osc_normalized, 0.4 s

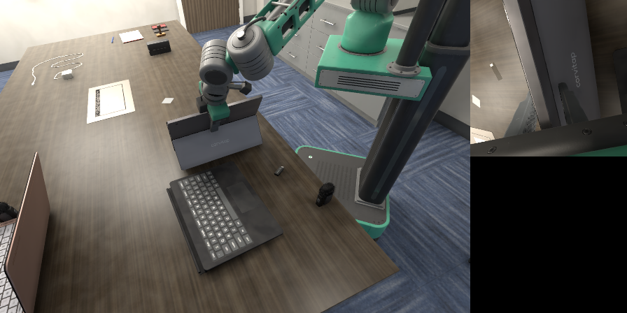R 443 451 117, 34 -31 -89, -63 62 -46, 32. Camera 108 988 570, 32 -64 -70, -92 -38 -7

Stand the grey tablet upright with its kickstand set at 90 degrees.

[0.000, 0.000, 0.000, 0.000, 0.000, 0.000, 1.00]
